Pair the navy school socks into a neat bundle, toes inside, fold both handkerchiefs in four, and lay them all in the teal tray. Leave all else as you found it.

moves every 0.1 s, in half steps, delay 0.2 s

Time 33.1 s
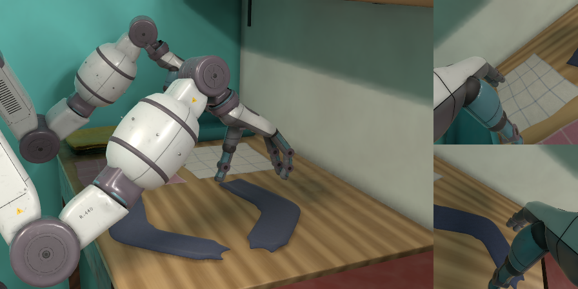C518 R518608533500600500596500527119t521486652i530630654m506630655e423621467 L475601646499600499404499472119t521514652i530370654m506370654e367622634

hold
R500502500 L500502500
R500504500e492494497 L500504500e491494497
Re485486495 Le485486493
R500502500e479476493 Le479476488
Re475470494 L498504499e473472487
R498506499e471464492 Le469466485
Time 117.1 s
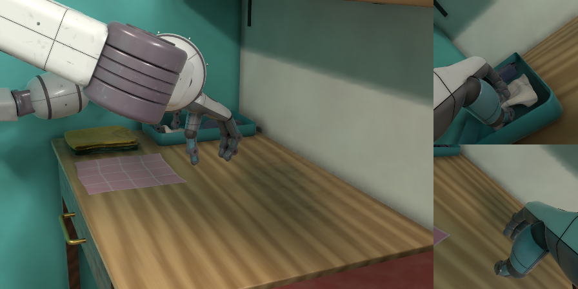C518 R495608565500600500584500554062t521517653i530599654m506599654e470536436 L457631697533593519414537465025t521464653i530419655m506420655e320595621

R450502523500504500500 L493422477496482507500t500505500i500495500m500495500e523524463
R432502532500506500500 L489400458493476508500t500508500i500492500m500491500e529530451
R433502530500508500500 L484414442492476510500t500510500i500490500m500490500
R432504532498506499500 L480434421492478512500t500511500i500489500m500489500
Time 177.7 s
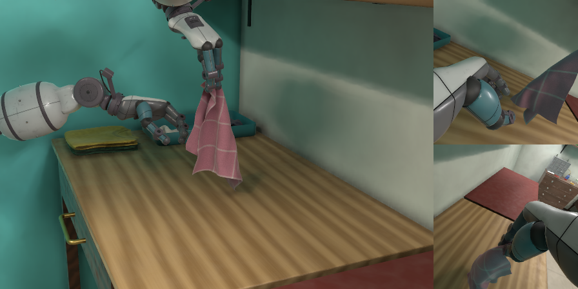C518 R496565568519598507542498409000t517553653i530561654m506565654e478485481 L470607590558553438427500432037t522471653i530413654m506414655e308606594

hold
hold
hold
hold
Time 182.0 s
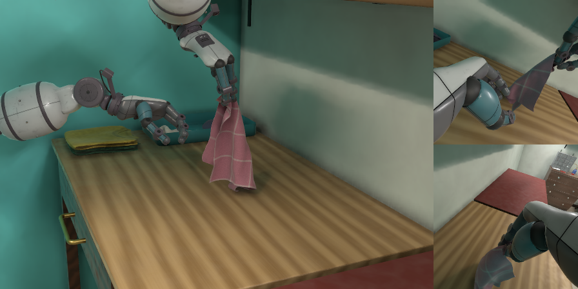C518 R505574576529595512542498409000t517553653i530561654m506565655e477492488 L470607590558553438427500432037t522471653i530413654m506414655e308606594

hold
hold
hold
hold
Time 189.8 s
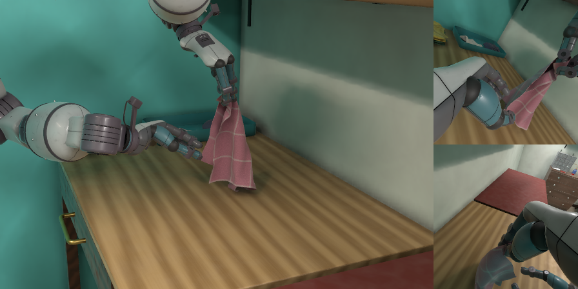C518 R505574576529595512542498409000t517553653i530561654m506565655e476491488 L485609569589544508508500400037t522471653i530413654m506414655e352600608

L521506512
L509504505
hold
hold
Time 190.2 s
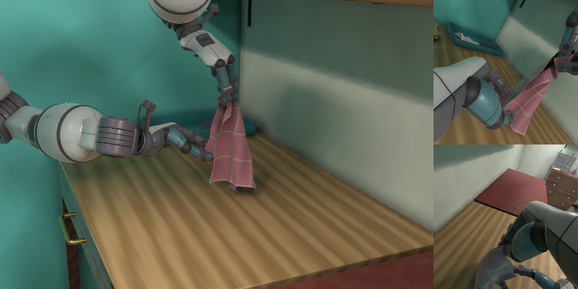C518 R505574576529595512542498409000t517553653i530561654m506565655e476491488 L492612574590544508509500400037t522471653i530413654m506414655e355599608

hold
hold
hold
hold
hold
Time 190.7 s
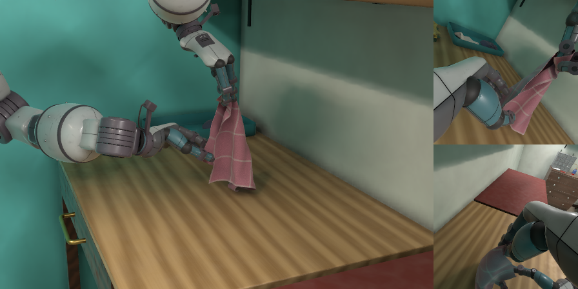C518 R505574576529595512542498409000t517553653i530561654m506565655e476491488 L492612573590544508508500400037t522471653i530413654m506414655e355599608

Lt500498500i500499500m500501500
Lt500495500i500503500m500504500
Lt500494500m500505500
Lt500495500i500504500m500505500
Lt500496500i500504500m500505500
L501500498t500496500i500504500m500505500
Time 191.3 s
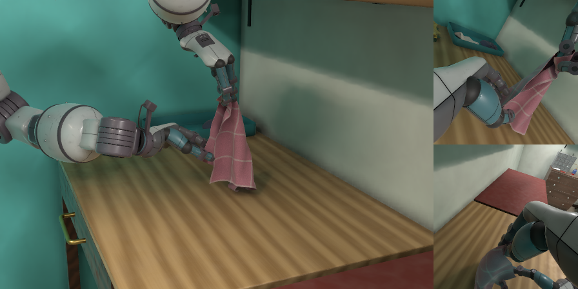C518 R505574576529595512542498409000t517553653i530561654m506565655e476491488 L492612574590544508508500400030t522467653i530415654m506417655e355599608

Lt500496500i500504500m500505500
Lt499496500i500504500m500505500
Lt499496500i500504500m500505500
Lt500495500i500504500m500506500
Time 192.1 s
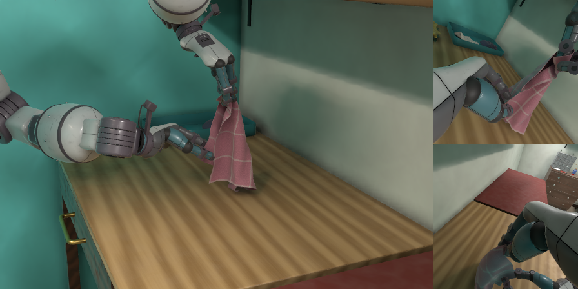C518 R505574576529595512542498409000t517553653i530561654m506565655e476491488 L492612573590544508508500400008t522456653i530425654m506431655e355599608

Lt500495499i500508499m500505499
Lt500495499i500507499
Lt500494499i500507499
Lt500499500i500507499
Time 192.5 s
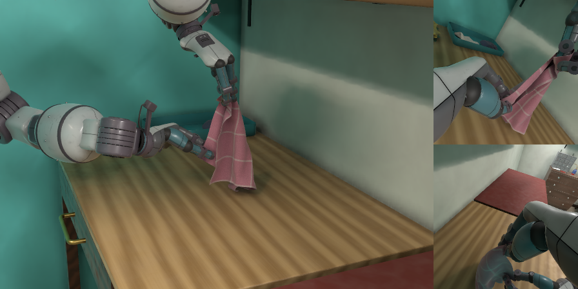C518 R505574576529595512542498409000t517553653i530561654m506565655e476491488 L492612573590544508508500400000t522451654i530431655m506437655e355599608

Lt501484494i499511495m500506497
Lt503469487i499520491m501511494
Lt505460481i499525487m501514493
hold
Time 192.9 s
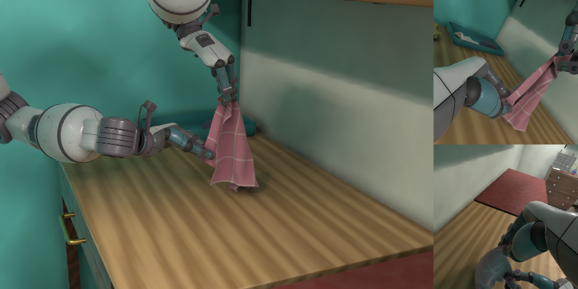C518 R505574576529595512542498409000t517553653i530561654m506565655e476491488 L492612573590544508508500400000t521452654i530435655m506438655e355599608

hold
hold
L503502499m500514492
hold
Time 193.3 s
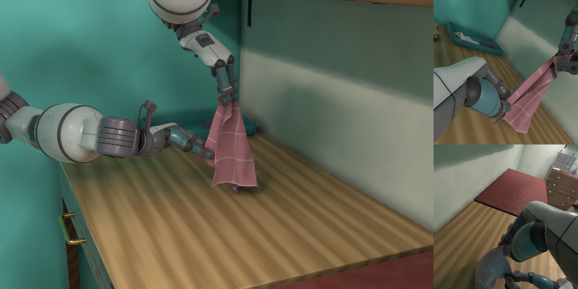C518 R505574576529595512542498409000t517553653i530561654m506565655e476491488 L492612573590544508508500400000t520449653i530437654m507438655e355599608

hold
L501500498
hold
L501500498
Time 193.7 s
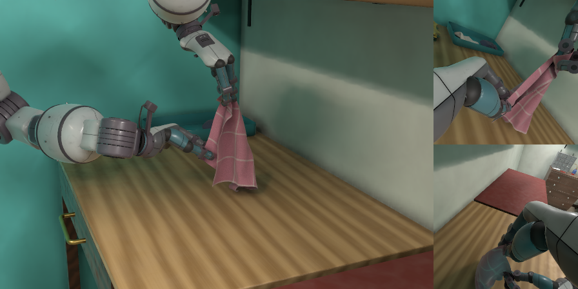C518 R505575576529595512542498409000t517553653i530561654m506565655e476491488 L492612573590544508508500400000t520449653i529437654m509436656e355599608

L503500499
hold
L503500499
hold
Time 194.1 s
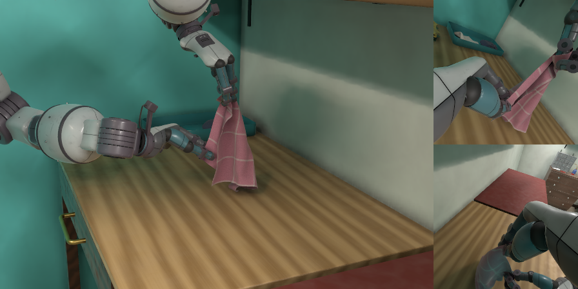C518 R505574576529595512542498409000t517553653i530561654m506565655e476491488 L493612573590544508508500400000t520449653i529437654m509436656e356599607

hold
R500500500500498500500
R501500498496486505500 L496498507502502501500
R499500496492472510500 L493496515503504503500
R499500496490464511500 L491496520502506505500
R499500496492462512500 L493494521502506505500
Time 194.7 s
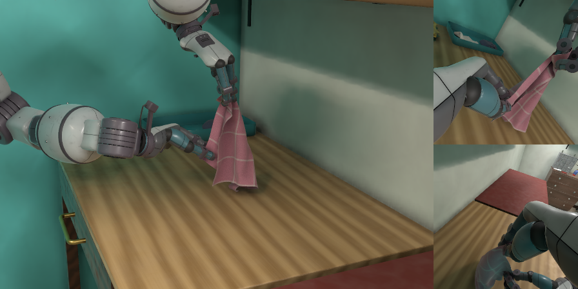C518 R505575576527595512545498411000t517553653i530561654m506565655e477491488 L493612573590544507508500400000t520449653i529437654m509436656e356599608

R501500496494460513500e507478468 L493494521503506503500
R499498496494460513500 L493494521505506504500
R499500496496460511500 L491494520505506504500e490484535
R497502497497462509500 L491494520503506503500
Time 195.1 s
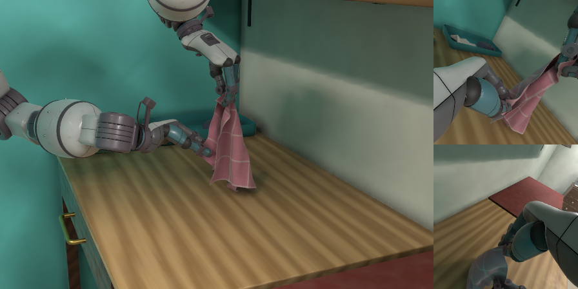C518 R504575575516598511566497425000t517553653i530561654m506565655e478487482 L491611577588547505504503400000t520449653i529437654m509436656e353597613

R499500496499462508500 L492494523502506505500
R499500496499460508500e504486457 L493496521502506505500
R500500494500460506500 L493494521505506504500
R499500496501460503500 L494494519503508503500
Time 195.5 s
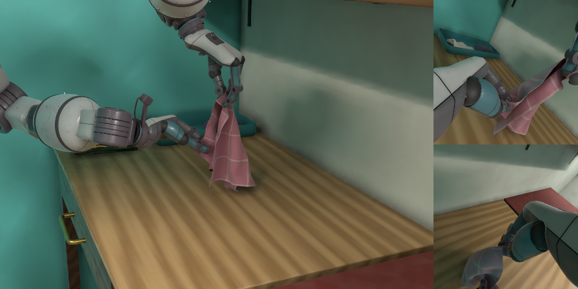C518 R504575575507599511584500446000t517553653i530561654m505565654e479485475 L489610581587549502500505400000t520449653i529437654m509436656e351594619

R498504495503462503500 L491496520502506505500
R498502495504462501500e503490453 L493494521502506505500
R498500495504462499500 L493494521505506504500
R498500495503460497500 L493494521505506504500
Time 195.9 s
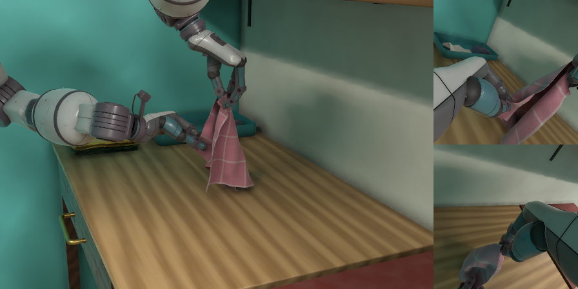C518 R503575574501599512596503471000t517553653i530561654m505565654e480483467 L488609585586551500495508400000t520449653i529437654m509436656e348591624

R496502494504460495500 L491496520505506504500e490480530
R496500494504460493500 L491494520502506505500
R496502494505462491500e499496453 L493494521502508505500
R498502495505462491500 L493494521502506505500
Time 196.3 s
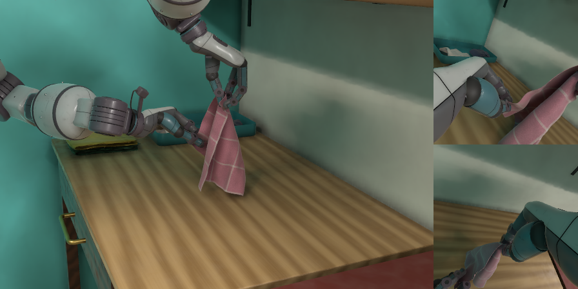C518 R502575573499599513600501498000t517553653i530560654m505565655e480481458 L486608589584554498491511401000t520449653i529437654m509436656e346588629

R497502497505462491500 L493496521505506504500
R498502495504460489500e496500456 L493494521505506504500
R496502494505460487500 L493494521503506503500
R496500494503464486500 L492494518503506503500
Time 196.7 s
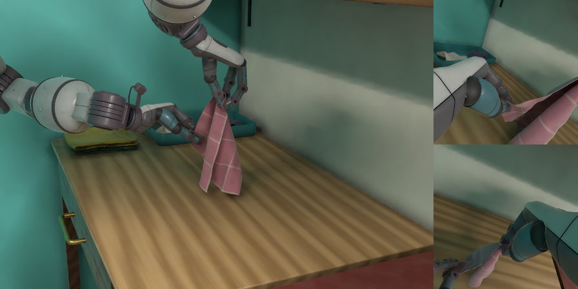C518 R502576572502599516597494524000t517553653i530560654m505566655e480481450 L485607593582556496486512402000t519449653i529437654m509436656e344584635

R495502496503476492500 L494500511
L499498504
hold
L499500502499500502500
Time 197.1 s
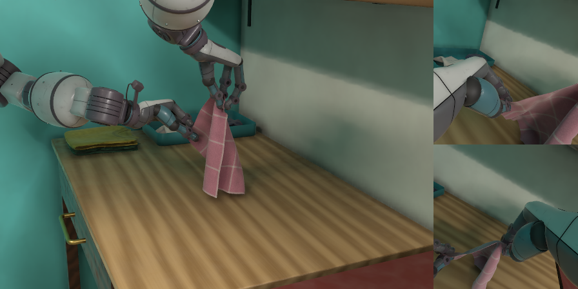C518 R501576572506598518588486546000t517553653i530560654m505566655e479481443 L483607596581558494482514403000t519449653i529437654m509436656e341581639

hold
R500500500
hold
hold
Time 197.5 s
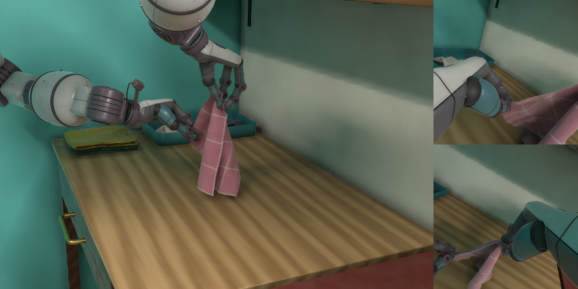C518 R501576572506598519588486546000t517553653i530560654m505566655e479481442 L483606597581559494482514403000t519449653i529437654m509436656e341581639

hold
hold
hold
hold
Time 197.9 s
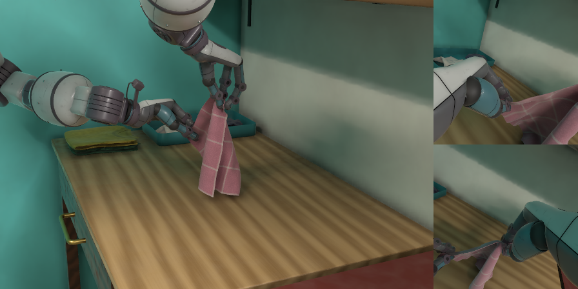C518 R501576572506598519588486546000t517553653i530560654m505566655e479481442 L483606597581559494482514403000t519449653i529437654m509436656e341581639

hold
hold
hold
hold
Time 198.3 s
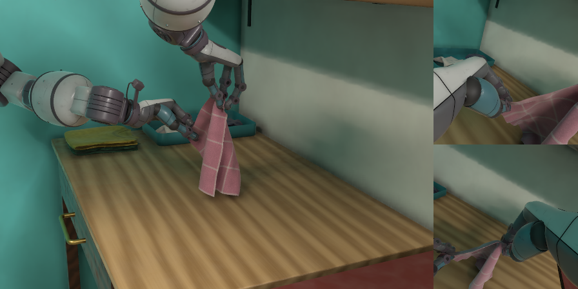C518 R501576572506598519588486546000t517553653i530560654m505566655e479481442 L483606597581559494482514403000t519449653i529437654m509436656e341581639

hold
hold
hold
hold
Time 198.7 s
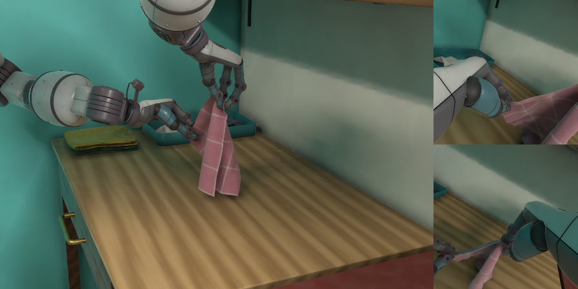C518 R501576572506598519588486546000t517553653i530560654m505566655e479481442 L483606597581559494482514403000t519449653i529437654m509436656e341581639

hold
hold
L503500503501502503500
L506498508502504505500
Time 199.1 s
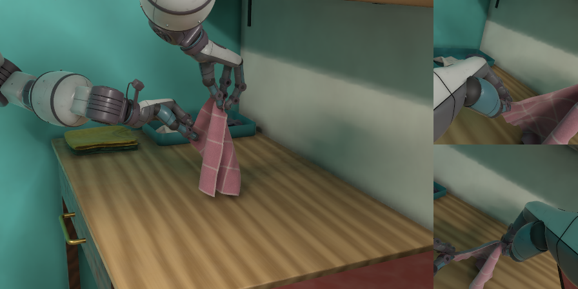C518 R501576572506598519588486546000t517553653i530560654m505566655e479481442 L483606597581559494482514403000t519449653i529437654m509436656e341581639

L507496515503506510500e499494508
L510494520504510514500e495494509
L511494523505512516500e492492510
L512486525506516519500e495486513
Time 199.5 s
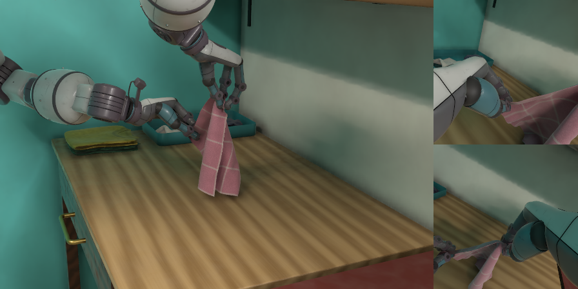C518 R501576572506598519588486546000t517553653i530560654m505566655e479481442 L484606598579561493479515403000t519448653i529437654m509436656e342580640

L510484527507520522500e495486515
L508482526509524524500e494486517
L507478523511526523500e498484518
L507470522511528523500e502482518
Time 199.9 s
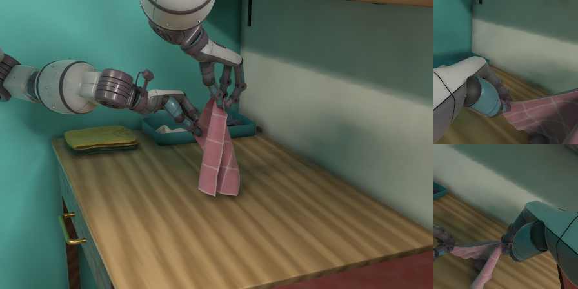C518 R501576572506598519588486546000t517553653i530560654m505566655e479481442 L486605603569571487467515407000t519449653i529437654m509436656e341578642

L504470518513530523500e503482516
L502466518515532524500e507482515
L503460516516532522500e509480516
L501460515516534520500e512480515
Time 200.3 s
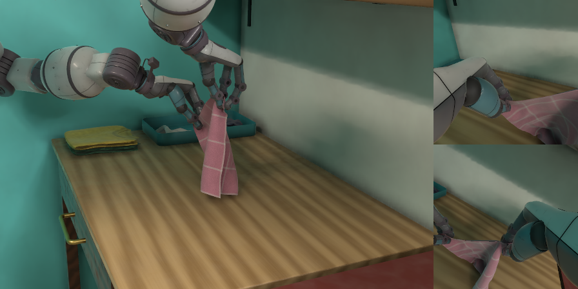C518 R501576572506598519588486546000t517553653i530560654m505566655e479482442 L487601606555581482451515414000t519448653i529437654m509436656e341575646

L498460512517536518500e512480515
L496456511518536517500e514482515
R500500500 L497454508518534515500e517482512
L497456508516532514500e518482510
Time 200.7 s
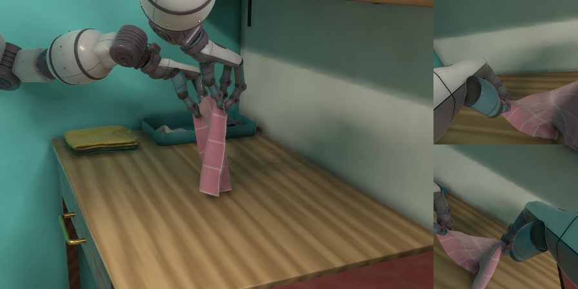C518 R501576572506598519588486546000t517553653i530560654m505566655e479481442 L486594609538590481430515430000t519448653i529437654m509436656e343571648

L498456506517532512500e518482510
L496462505516528510500e513484511
L494466504513524506500e512488508
L496468505509520505500e508488507
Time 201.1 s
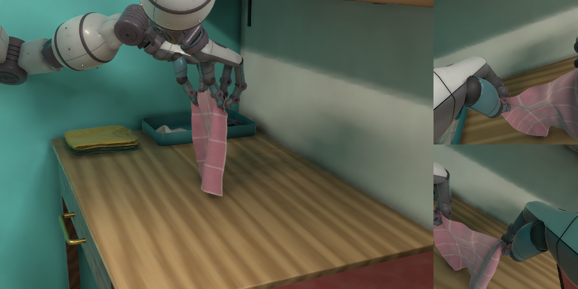C518 R501576572506598519588486546000t517553653i530560654m505566655e479481442 L485584611524596486413514453000t519448653i529437654m509435656e346567651

L497478503507516504500e507492504
L499486502505512504500e505494504
L500492500
L500496500
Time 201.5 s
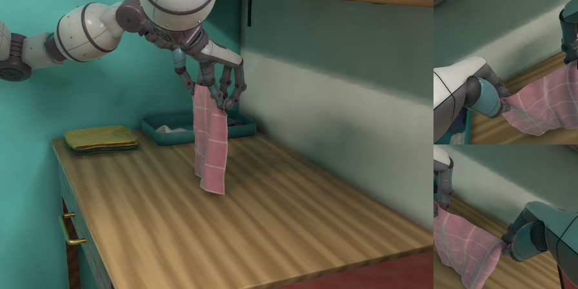C518 R501576572506598519588486546000t517553653i530560654m505566655e479481442 L484578612518598490407514467000t519448653i529437654m509435656e348565652

hold
hold
hold
hold
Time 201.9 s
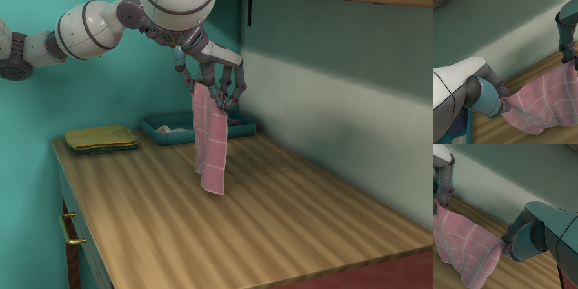C518 R501576572506598519588486546000t517553653i530560654m505566655e479481442 L484577612517598491406513469000t519448653i529437654m509435656e349565652

hold
hold
hold
hold
